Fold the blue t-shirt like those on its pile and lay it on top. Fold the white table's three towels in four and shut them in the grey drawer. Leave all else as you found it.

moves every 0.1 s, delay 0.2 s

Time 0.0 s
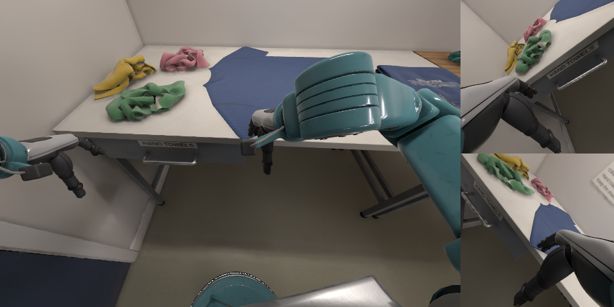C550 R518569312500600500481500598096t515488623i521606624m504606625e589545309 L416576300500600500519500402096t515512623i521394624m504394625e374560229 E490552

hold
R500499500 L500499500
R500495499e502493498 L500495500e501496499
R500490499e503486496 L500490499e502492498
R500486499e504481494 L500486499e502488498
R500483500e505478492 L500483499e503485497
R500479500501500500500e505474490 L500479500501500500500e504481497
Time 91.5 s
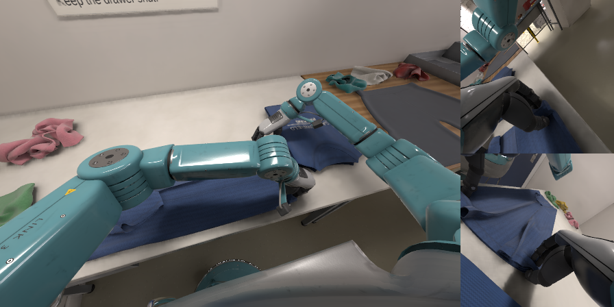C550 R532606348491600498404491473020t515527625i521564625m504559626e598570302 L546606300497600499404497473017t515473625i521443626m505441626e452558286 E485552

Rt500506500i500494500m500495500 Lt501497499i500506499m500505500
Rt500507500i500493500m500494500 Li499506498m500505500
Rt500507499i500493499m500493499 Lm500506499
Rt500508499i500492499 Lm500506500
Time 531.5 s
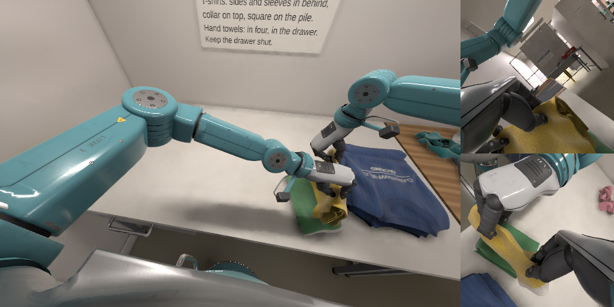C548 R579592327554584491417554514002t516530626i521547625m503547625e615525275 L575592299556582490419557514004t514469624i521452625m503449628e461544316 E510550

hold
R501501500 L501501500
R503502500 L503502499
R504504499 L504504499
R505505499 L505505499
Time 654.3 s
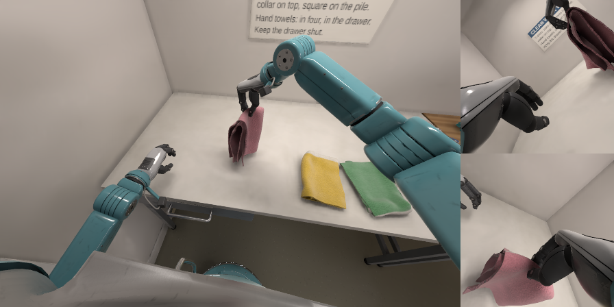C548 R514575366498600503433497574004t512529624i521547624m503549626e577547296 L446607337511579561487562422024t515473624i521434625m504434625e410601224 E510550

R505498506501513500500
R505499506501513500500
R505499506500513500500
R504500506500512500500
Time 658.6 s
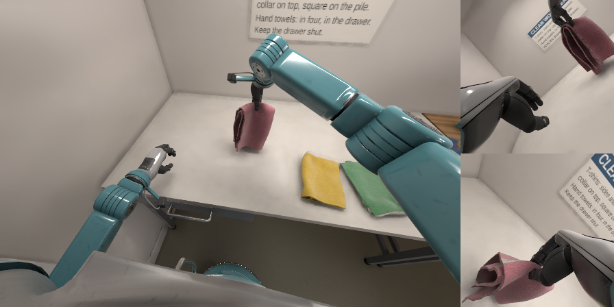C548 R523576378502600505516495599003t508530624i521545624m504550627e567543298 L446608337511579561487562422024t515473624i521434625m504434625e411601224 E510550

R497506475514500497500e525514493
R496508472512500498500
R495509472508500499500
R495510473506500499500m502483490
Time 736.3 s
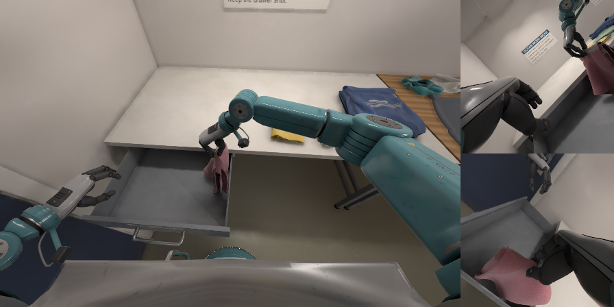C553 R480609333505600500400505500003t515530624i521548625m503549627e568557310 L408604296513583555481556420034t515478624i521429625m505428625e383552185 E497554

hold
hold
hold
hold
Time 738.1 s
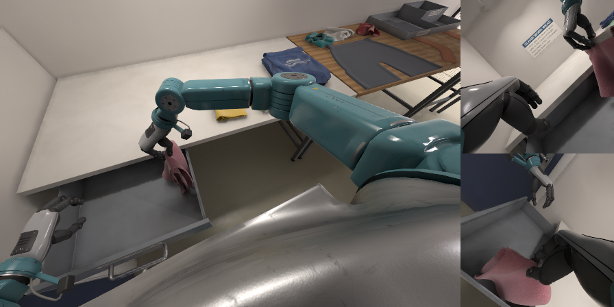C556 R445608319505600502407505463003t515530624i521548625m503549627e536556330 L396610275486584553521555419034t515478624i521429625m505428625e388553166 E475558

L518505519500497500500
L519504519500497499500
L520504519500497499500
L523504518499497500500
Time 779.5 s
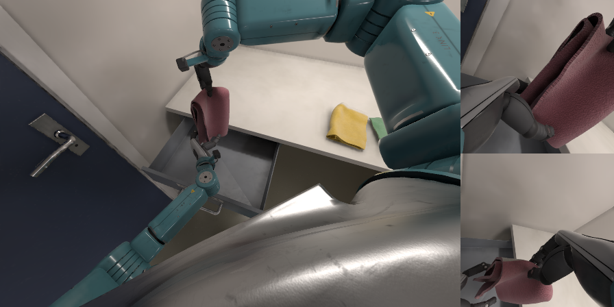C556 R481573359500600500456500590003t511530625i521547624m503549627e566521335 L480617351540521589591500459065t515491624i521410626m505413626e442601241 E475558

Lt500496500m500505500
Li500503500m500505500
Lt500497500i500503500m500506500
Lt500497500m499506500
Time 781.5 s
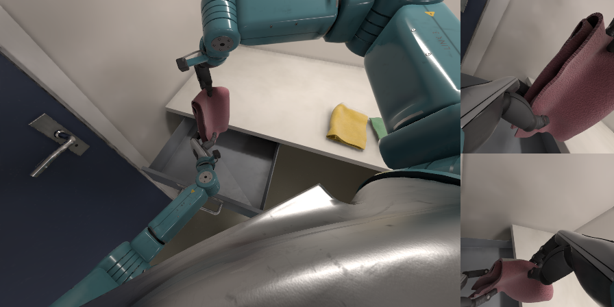C556 R481573359500600500456500590003t511530625i521547624m503549627e566521335 L480617351540521589591500459015t516471625i521437625m504447626e442601241 E475558

Lt500498499i500507499m501502498
Li500507500
hold
Li500507499
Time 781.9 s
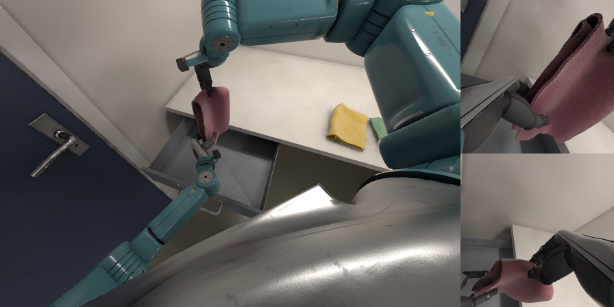C556 R481573359500600500456500590003t511530625i521547624m503549627e566521335 L480617351540521589591500459012t515472626i521442626m503448627e442601241 E475558

Li500508498m500502499
Lt501488497i499507497m500504498
Lt502474492i498515494m500508496
Lt504462485i497522489m501513493
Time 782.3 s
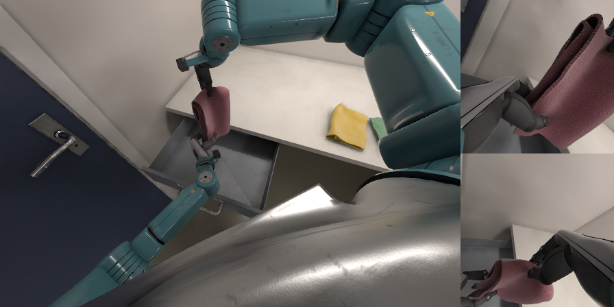C556 R481573359500600500456500590003t511530625i521547624m503549627e566521335 L480617351540521589591500459011t515474625i522448626m504447626e442601241 E475558

Lt505460482i497524487m501514492
hold
L499501499t505461482i497524487
Li497525487m502515493
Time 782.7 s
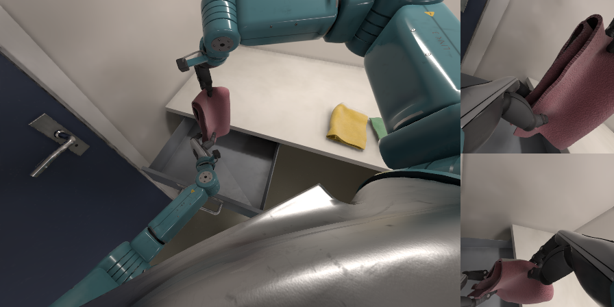C556 R481574359500600500456500590003t511530625i521547624m503549627e566521335 L480617351540521589591500459006t514469625i521449625m505448626e442601241 E475558

Lt506461482i497526487
Lt506460481i497527486
L499501500t506459481m503515492
Lm503515492
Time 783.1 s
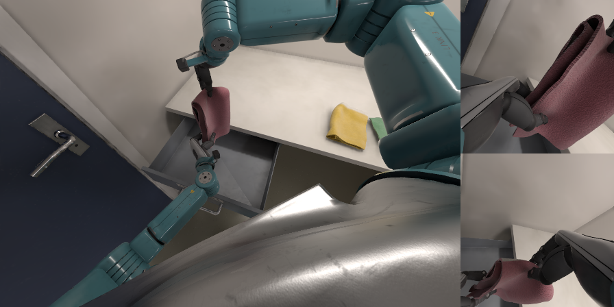C556 R481574359500600500456500590003t511530625i521547624m503549627e566521335 L479617351540521589591500459005t514469625i521450626m502450626e442601241 E475558

L499501499i497527486
Lm502516491
L499500499t506458480
hold
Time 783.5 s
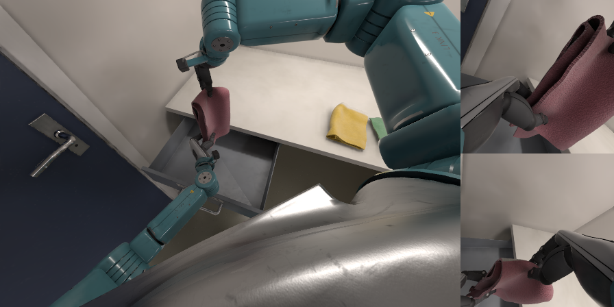C556 R481574359500600500456500590003t511530625i521547624m503549627e566521335 L479617351540521589591500459005t514470625i521451625m503450626e442601241 E475558

L499501499
hold
hold
L499501500
hold
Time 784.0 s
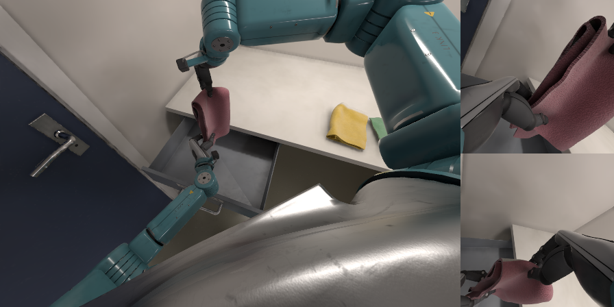C556 R481574359500600500456500590003t511530625i521547624m503549627e566521335 L479617351540521589591500459005t514470625i521451625m504450626e441601240 E475558

L499501499
L499500499
hold
L499501500
L499501499
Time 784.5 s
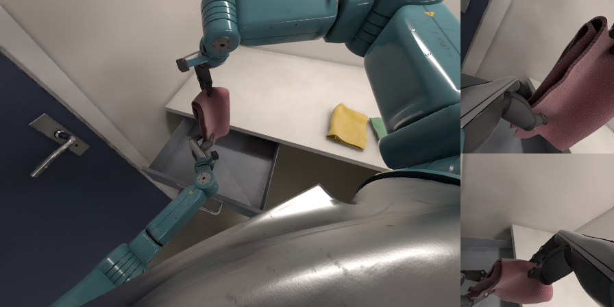C556 R481574359500600500456500590003t511530625i521547624m503549627e566521335 L478617351540521589591500459005t514470625i521451625m504450626e441601240 E475558

L499501499
hold
L499501500
hold
L499501499
hold
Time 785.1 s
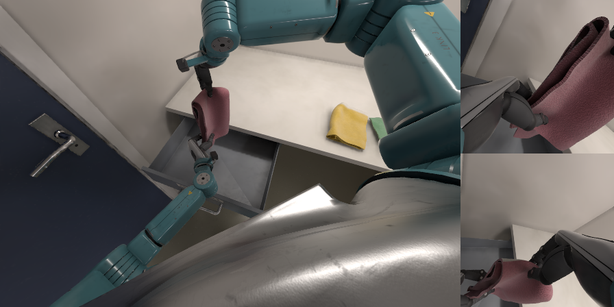C556 R481574359500600500456500590003t511530625i521547624m503549627e566521335 L478617350540521589591500459005t514470625i521451625m504450626e441602240 E475558

hold
hold
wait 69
R503499499500498501500 L499501501500501503500
R506500497501495501500 L498501503499503505500
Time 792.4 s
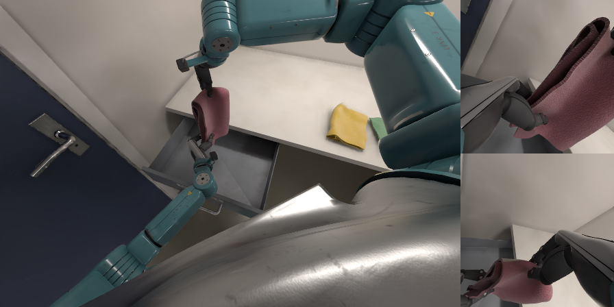C556 R481574359500600500456500590003t511530625i521547624m503549627e566521335 L478617350540521589591500459005t514470625i521451625m504450626e440602240 E475558

R511501496502492501500 L497501504499505508500
R513503495502490502500e524501495 L497501505499507511500
R514505495502489502500 L496501505498508512500
R514505495502488502500 L496501506498508512500
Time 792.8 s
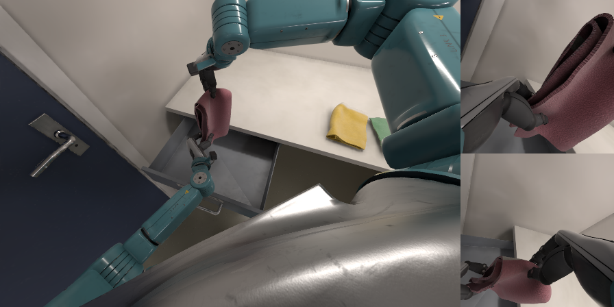C556 R484574358499600502450498586003t511530625i521547624m503550627e571522334 L477617351542524588590505456005t514470625i521451625m504450626e438601240 E475558

R514507495502488502500 L496502505499507512500
R513508495502488502500 L496502505499507511500
R513509495503488502500 L496502505498508511500
R512509496503488502500 L496501505498508512500e484491509
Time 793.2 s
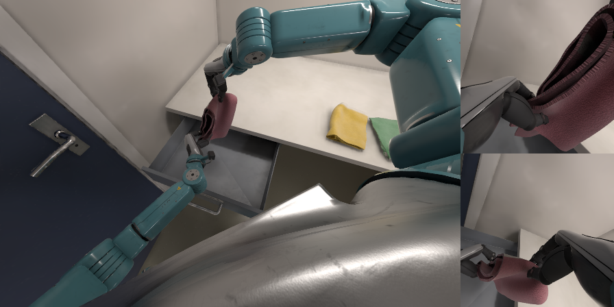C556 R490577356494600505434492575003t512530625i521547625m503550627e581525332 L476618353546535582581521445005t515470625i521451625m504450626e433599242 E475558

R512509496502488502500 L497501504499507512500e485491509
R512510497502489502500 L496502504499507512500
R511511496502491502500 L496503504498508511500
R510511497501493503500 L496503504498508511500
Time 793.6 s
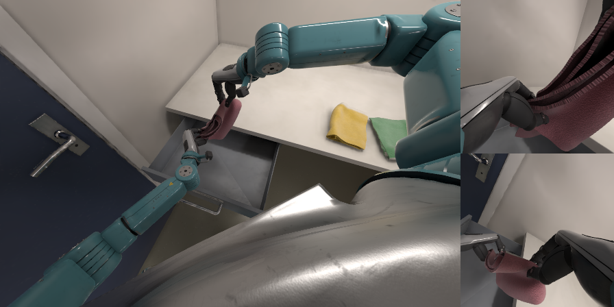C556 R495581355490599508423487562003t513530625i521548625m503550627e590528328 L474619355548544575570532436004t516470625i521451625m504451626e427596246 E475558

R510513497501494503500 L496503504498507512500
R510515498502494503500 L496503504498507512500
R510517497502494503500 L496504504499508512500
R510518497501494503500 L495504504499508511500
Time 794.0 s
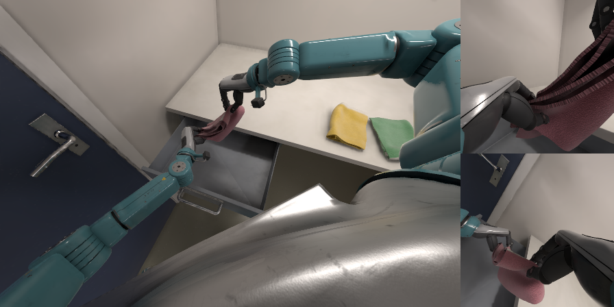C556 R499586354486599509418483554003t514531625i522548625m503550627e597531325 L473620356548553570558540429004t516470625i521451625m504451626e422592248 E475558

R510519498501494502500 L496504503498507511500
R509520498501495502500 L496504503498507512500
R508521498502495503500 L496505503498508512500
R507521499502495503500 L497505503499508512500e491485511
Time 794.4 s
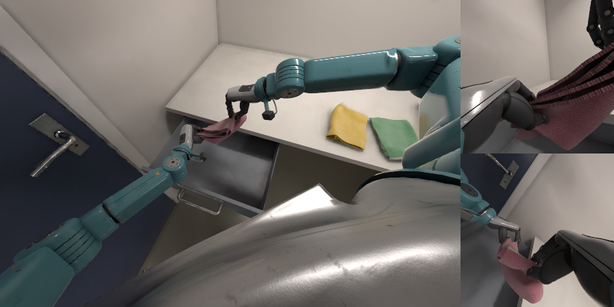C556 R502594353481598510414478546003t514531625i522548625m503550627e602535321 L471622357546562563543547423004t517470625i521451625m504452626e418588251 E475558

R507521499501495503500 L497504503499507511500
R506521498501495503500 L498504502498507511500
R505521498501497502500 L498504501498508512500
R504521499501498502500 L498503502498508512500
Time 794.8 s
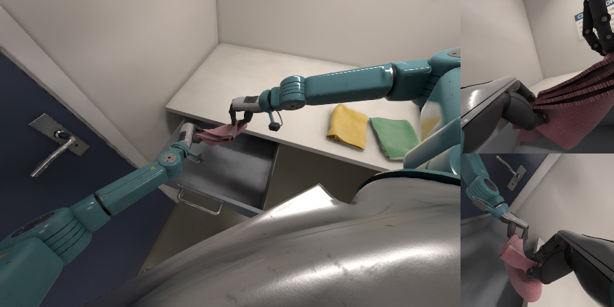C556 R506603352475596511412472539003t514531625i522549625m503550627e604538319 L470625358540572556524551418004t518470625i521451625m504452626e415583256 E475558

R504521498501498503500 L498504502499507511500
R504522498501498503500 L500504502499507511500
R504522499501499503500 L500504501498508512500
R503523499501499503500 L499504501498508512500
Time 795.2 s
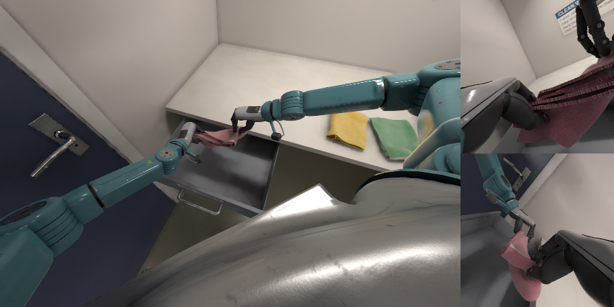C556 R507611352471595511412469535003t515531625i522549625m503550627e605543318 L469627359534579551508552415004t518471625i521451625m504453626e413577259 E475558

R503523499501499503500 L500504501498508511500
R503523499501499503500 L500504501498508511500
R503524499501499502500 L500504502499507512500
R503524500501499502500 L500504502499507512500
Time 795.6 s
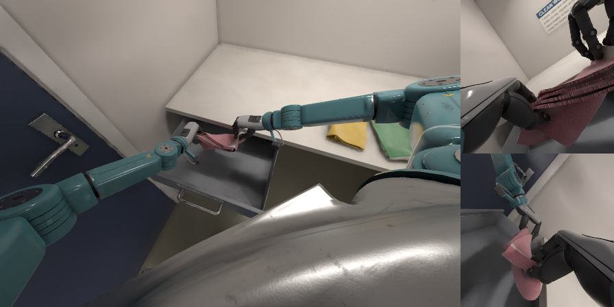C556 R508620351466593512413464533003t515531625i522549625m503550627e605550316 L469629359526585546490550414004t519471625i521451625m504453625e412571264 E475558

R502520500501499502500i496473485 L500503501499506509500
R502515500501499501500 L500502501499504506500
L500501500499502504500
R501503500500500500500
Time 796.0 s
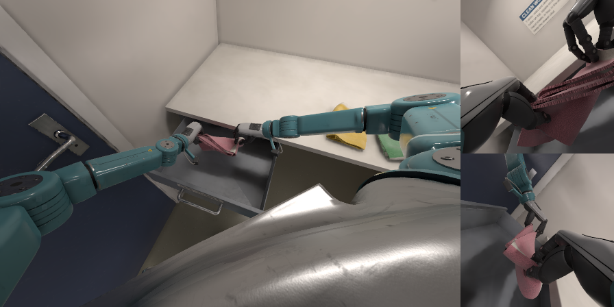C556 R508629351462592513414460531004t515531625i522550626m503550627e604558314 L469631359517589542474545415004t520471625i521451625m504454625e414566268 E475558

Lm501512493
L499499501
hold
hold
hold
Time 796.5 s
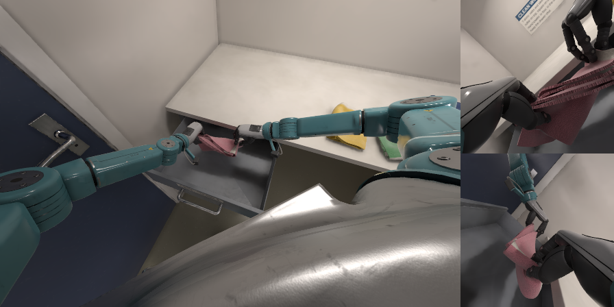C556 R508631351461591513414459530004t515532625i521550626m503550627e603559314 L469632359514590541470544415003t520471625i521451625m505454625e414564270 E475558

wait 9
L499498500e498496503
R501500500e503501501 Le496496504
Re504503501 L499498501e493498506
Re505504502 Le491500506
Re506504503 Le490501507
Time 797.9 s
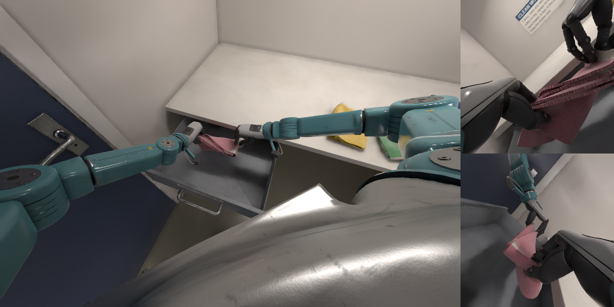C556 R508630351461591513414459530004t515532625i521550626m503550627e604559314 L469631359514590541470544415003t520471625i521451625m505454625e414563270 E475558

Re505504503 L499499500e490501507
R501501500e504504503 Le492501506
Re503502502 L499499501e494500504
hold
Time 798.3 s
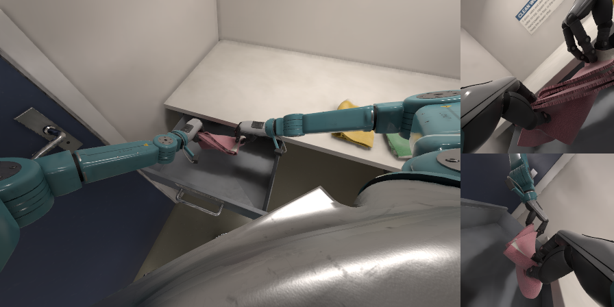C556 R509624349461591513414459530004t515532625i521550626m503550627e607555313 L470625357514590541471544415003t520471625i521451625m505454625e411557271 E475558

hold
hold
hold
hold
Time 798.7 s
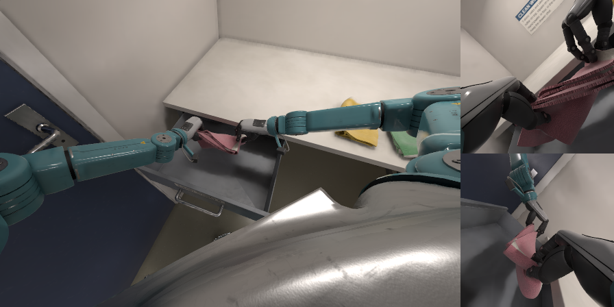C556 R510620347461591513414459530004t515532625i521550626m503550627e608552312 L470621355514590541470544415003t520471625i521451625m505454625e410554270 E475558

hold
R502502500500502499500 L502500506502502499500
R502502500500503499500 L506500513504503498500
R501503500500505500500 L509501518506505497500
R501504500500506500500 L511502521507506496500
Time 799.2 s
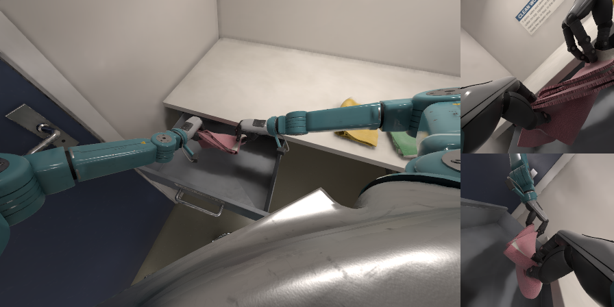C556 R510620347461591514414459531004t515532625i521550626m503550627e608553311 L471621356515589542470545416003t520471625i521451625m505454625e411555270 E475558

R501506499500507500500 L510503519508507495500
R501507500500507500500 L508504516509507495500
R501508500500507500500 L505506511509507496500
R501508500500507500500 L502509507508506496500t500457480
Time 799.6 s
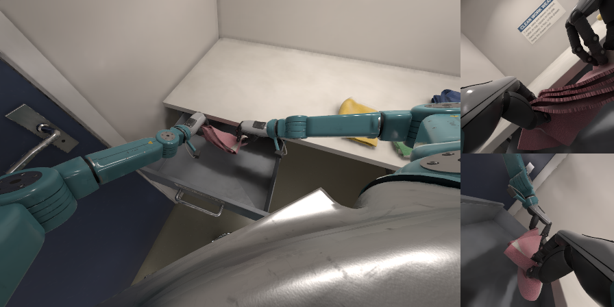C556 R510622347462591517417458537003t515532625i521550626m503550627e610559307 L475622364523584549465554423003t521470625i521450625m505454625e417566269 E475558

R501509499500506500500 L499511503507504497500i497527485
R501511499 L498512499506502497500
R500513499500500500500 L497512495504499498500
R499515498500498500500 L495514492501497499500
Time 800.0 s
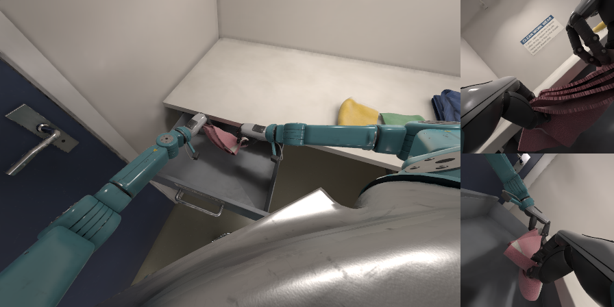C556 R511625348463591520420458544003t514532625i521550626m503550627e610565302 L477624368532578555462563432003t521470625i521450626m505454625e430583261 E475558

R499516497499496500500 L494514489500496500500e495510488
R500516497499496499500 L494513488499495500500e490509487
R500514497500496499500 L494511487497495501500e485505489
R499512495500496500500 L495509487495496502500
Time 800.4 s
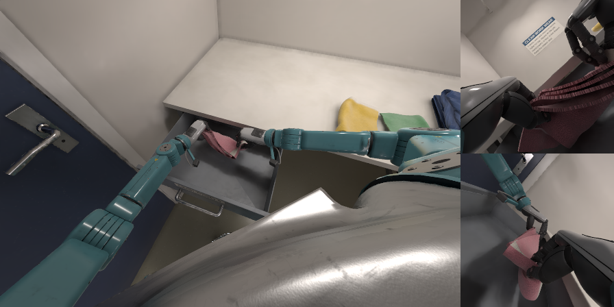C556 R510631347463591520420458542003t514532625i521550626m503550627e609568302 L475630365531575559465567434003t521470625i521450626m505453625e433589256 E475558

R498511495500496500500 L494508487494496503500
R498512495499496500500 L494509487494496503500
R498513495499496499500 L494510487494497503500
R499513495 L494511488493497502500e480485507
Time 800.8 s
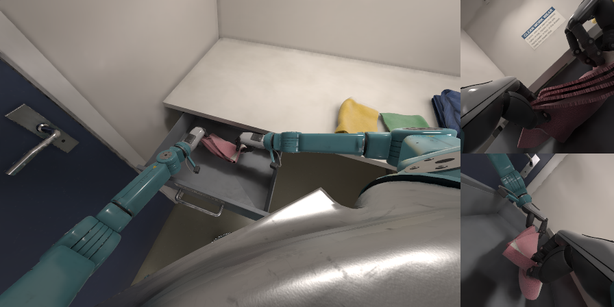C556 R510636345462591518417458537003t515532625i521550626m503550627e607570303 L473635359525579556467561428003t521470625i521450626m505453625e425589253 E475558

R499513495500498500500 L494511489493497502500e483483509
R498513494500497500500 L494512489493497503500e487485508
R499514495 L495513490492498503500e491488507
R499514495500498499500 L494514491492498503500e494489507
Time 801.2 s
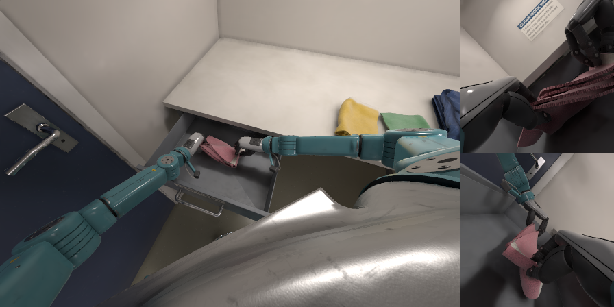C556 R509641343461591516416458534003t515532625i521550626m503550627e605572303 L471640354520584550469554421003t521470625i521450626m505454625e418584254 E475558

R499512495499498499500 L495511492494498502500e496491506
R499509496 L496508494495498502500
R500506498500499500500 L496505497
hold
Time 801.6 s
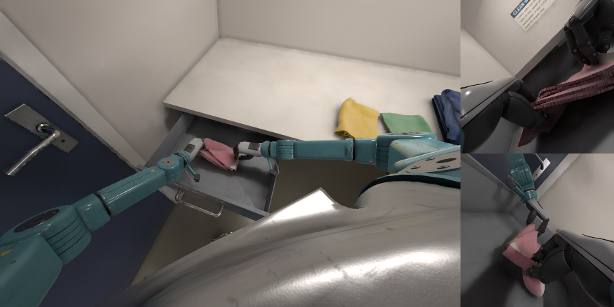C556 R508646341461591514415458531003t515532625i521550626m503550627e603574303 L469645349516589542470545416004t521470626i521450625m505454625e415581257 E475558

hold
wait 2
Rt504536484i496476487m502487491 Lt499460482i497524487m501510493
Rt502521493i499494497m501500497 Lt497477492i499506497m500497498
Rt500499499i500513500m501515499 L498500501t495499498i500487500m500482500
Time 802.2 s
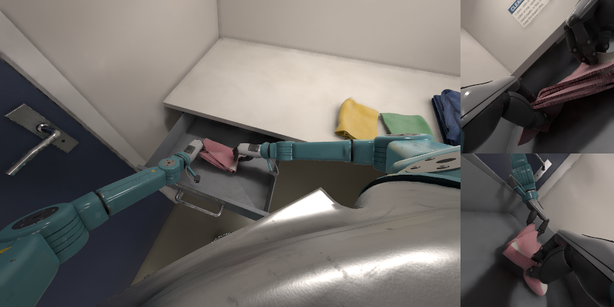C556 R508647340460591514415458530003t515532625i521550626m503550627e603575303 L469647348514591540470542415004t521470626i521450625m505454625e415580257 E475558

Rt500489500i500520500m501519499 Lt494509499i500483499m500477501
Rt500487500i499521499m501516499 Lt494511499i500479499m501481500
Rt500487500i499517498m500513499 Lt495512499i500482498m500486500
Rt500495500i499506499m500506499 Lt498505500i500492500m500494500
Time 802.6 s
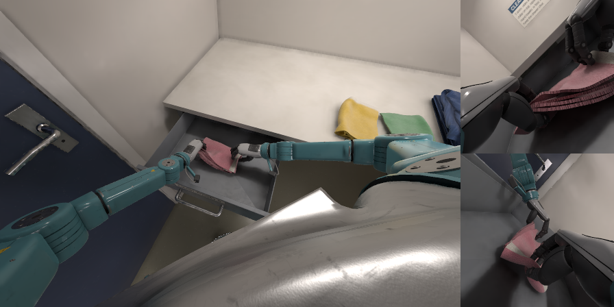C556 R508648340460591514414458530022t515528624i522564626m504565626e603575303 L468647348514591540470542414022t517473624i521437625m504435625e415580258 E475558

Rt500499500i500499500m500502500 Lt500501500i500499500m500498500
Rt500502500 Lt501498500i500503501m500501500
Lt501498500
Rt500501500
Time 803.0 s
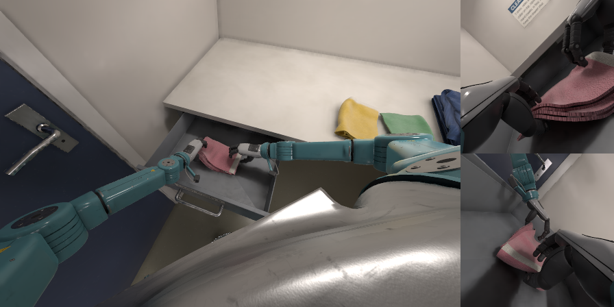C556 R508647340460591514414458530039t515520624i521574625m504573625e603575303 L468647348514591540470542414040t514481624i521426625m504427625e415580258 E475558

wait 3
R502496499 L500496498
R504492498 L499491496
R507486498 L497486494
R508482498 L497483492
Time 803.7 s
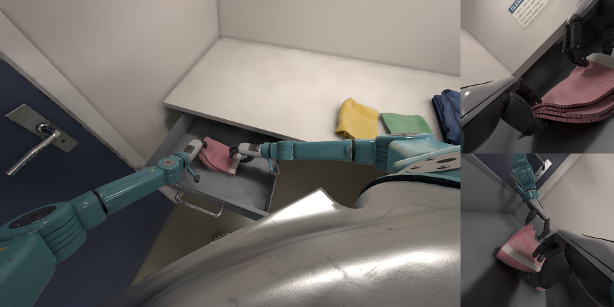C556 R509646340460591514414458530036t515521624i521572625m504572625e603574303 L468645348514591540470542414037t515479624i521427625m504428625e414579258 E475558

R507480497 L497480492
R506479497 L498479493
R506479498 L498479494
R506479499 L498479495
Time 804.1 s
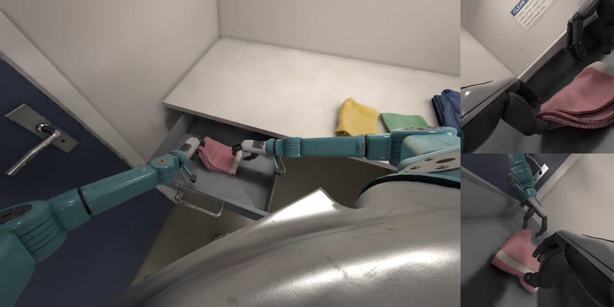C556 R512639339461591514414458530036t515521624i521572625m504572625e608569303 L467638345514591540470542414037t515479624i521428625m504428625e408575257 E475558

R505479499 L498479496
R504479498 L498479496e489482503
R503478499 L499478496
R503479499 L499479498
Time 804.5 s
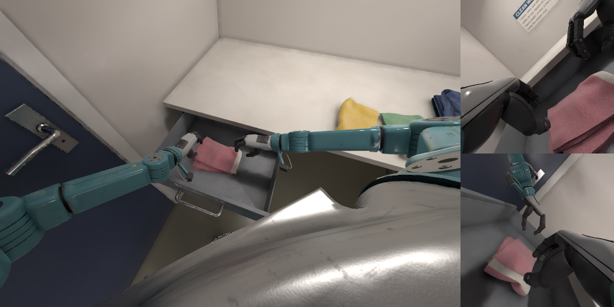C556 R514630338461591514414458530036t515521624i521572625m504572625e612562303 L466629343514591540470542414037t515479624i521428625m504428625e403568257 E475558

R502482499 L500483499
R501488499 L499487499
R500493500 L499493499
hold
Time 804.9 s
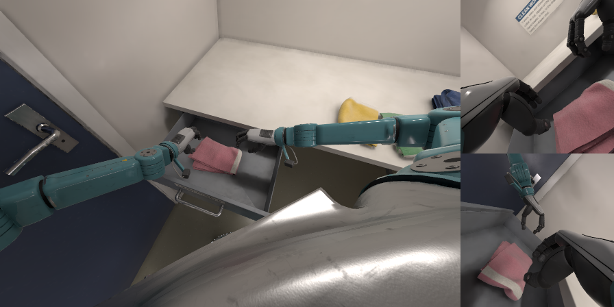C556 R515621338461591514414458530036t515521624i521572625m504572625e615555303 L466621342514591540470542414037t515479624i521428625m504428625e399562258 E475558

hold
hold
L499504500498498500500t500506500i500494500m500494500
L497508500496495501500t500512500i500488500m500488500
L494512500493491502500t500517500i500483500m500483500
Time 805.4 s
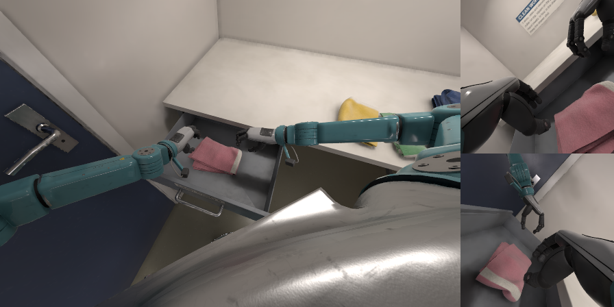C556 R515620338461591514414458530036t515521624i521572625m504572625e615554303 L465619341514591540470542414037t515479624i521428625m504428625e398560258 E475558

L493516499491488502500
L493518499490487501500e511499510
L493519500490488502500
L494518501490488502500
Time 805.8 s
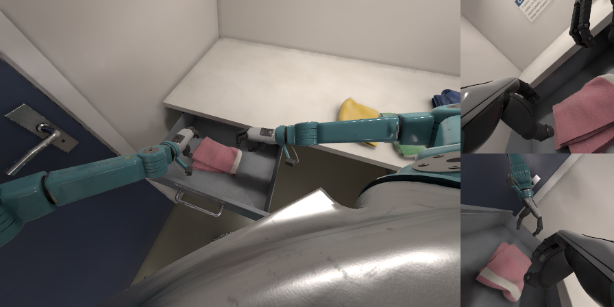C556 R515620338461591514414458530036t515521624i521572625m504572625e615554303 L463624341508594532480533408067t515494624i521412625m504412625e401561260 E475558

L495518502490488502500
L495519502491488501500
L496519502492490501500
L496519502492491500500
